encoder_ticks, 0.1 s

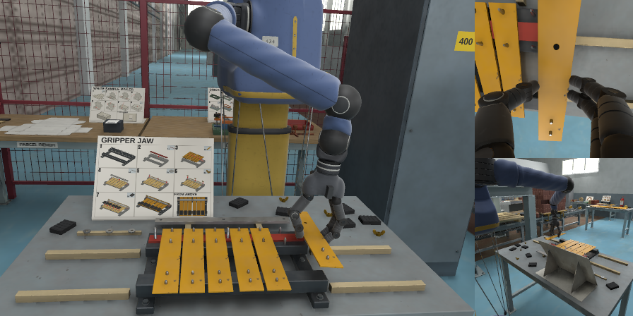R joints 85 16 -111 75 -72 -2 63, 854 -73 126, 0 -9 -100, 6 99 -9, 52, tips 0 -38 176, 15 36 178, -15 36 178. Torso joints 919. Base. Camera 1698 -451 607, -94 17 -30, 17 98 5
3019,2233,791,2899,1225,2031,2766,52,0,-38,176,15,36,178,-15,36,178,919,0,0,2048

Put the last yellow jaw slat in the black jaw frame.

3022,2254,771,2905,1221,2021,2752,38,0,-18,170,15,21,174,-15,21,174,918,0,0,2048
